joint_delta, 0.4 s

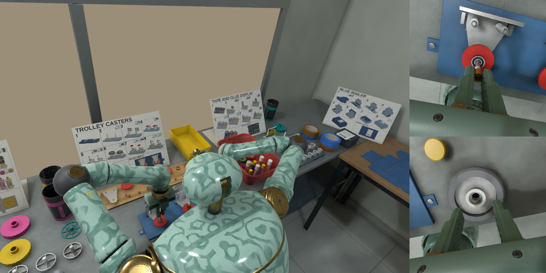R joints 139 66 -122 138 127 -96 97, 386 -266 81, 1 0 -100, -1 -100 0, 41. L joints 133 18 -112 122 129 -78 117, 394 47 78, -1 1 -100, 0 -100 -1, 12. Torso joints 189. Base. Camera -184 315 926, 64 -50 -58, -55 -83 10

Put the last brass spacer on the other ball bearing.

L488497493499481508502488 B500500500
